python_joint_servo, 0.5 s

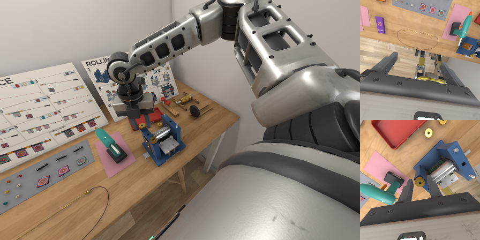R joints 114 34 -120 108 -75 69 98, 416 -134 132, 0 0 -100, -52 -85 0, 36. L joints 136 51 -102 111 -54 102 -119, 342 207 351, 0 0 -100, 0 -100 0, 110. Torso joints 390. Base. Head -40 46. Camera 102 -52 464, 53 -45 -72, -64 -77 0
right.servo_j([1.991, 0.587, -2.101, 1.885, -1.312, 1.207, 1.704])
right.gripper.move(0.036)
left.servo_j([2.378, 0.896, -1.780, 1.941, -0.950, 1.789, -2.078])
left.gripper.move(0.110)
torso.move(0.390)
base.move(0.000, 0.000, 0.000)
head.move(-0.699, 0.804)

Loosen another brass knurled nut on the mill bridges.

right.servo_j([2.050, 0.556, -2.180, 1.883, -1.260, 1.147, 2.585])
left.servo_j([2.377, 0.895, -1.780, 1.941, -0.950, 1.788, -2.078])
